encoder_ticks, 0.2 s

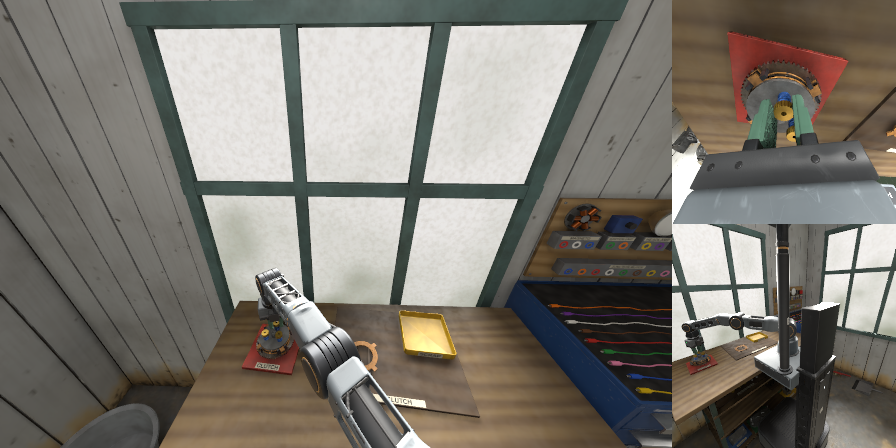R joints -38 75 27 0 76 -159, 573 403 98, 2 2 -100, 30 -95 -1, 23. Torso joints 574. Base. Camera 32 170 771, 89 3 -46, 4 -100 0
1615,2902,2361,2051,2913,234,23,574,0,0,2048

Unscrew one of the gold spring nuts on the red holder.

1613,2898,2365,2045,2912,123,0,574,0,0,2048
